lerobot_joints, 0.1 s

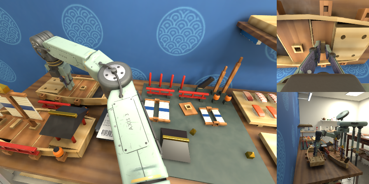R joints -39 105 -95 51 -83 89 70, 542 632 76, 14 12 -98, -34 94 6, 13. Torso joints 620. Base. Head 29 40. Camera 230 41 499, 67 37 -65, 48 -88 0
{"j1.pos": -38.8, "j2.pos": 105.4, "j3.pos": -94.5, "j4.pos": 51.4, "j5.pos": -83.5, "j6.pos": 89.2, "j7.pos": 70.2, "grip.pos": 11, "t1.pos": 619.8, "forward.pos": 0.0, "left.pos": 0.0, "turn_left.pos": 0.0, "pan.pos": 28.7, "tilt.pos": 40.2}

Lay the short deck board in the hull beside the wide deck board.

{"j1.pos": -38.4, "j2.pos": 105.2, "j3.pos": -94.3, "j4.pos": 52.0, "j5.pos": -83.4, "j6.pos": 88.7, "j7.pos": 70.4, "grip.pos": 20, "t1.pos": 619.7, "forward.pos": -0.1, "left.pos": -0.1, "turn_left.pos": 0.0, "pan.pos": 28.7, "tilt.pos": 40.1}
